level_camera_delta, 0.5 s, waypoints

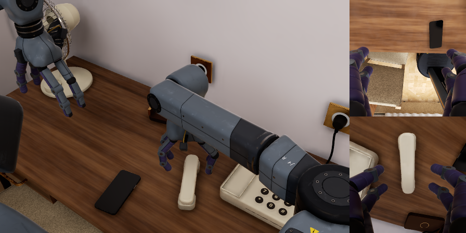R 9 772 714, 0 100 0, -99 0 14, 92, tips 22 -56 176, 22 55 176, -22 55 176, -22 -55 176. L -343 568 774, 0 100 0, 81 0 -59, 151, tips 22 88 176, 22 -88 176, -22 -88 176, -22 88 176. Camera 874, -3 65 76, 100 4 0

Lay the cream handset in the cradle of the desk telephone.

R499530499500500500479t500508500i500491500m500491500r500509500 L500500500
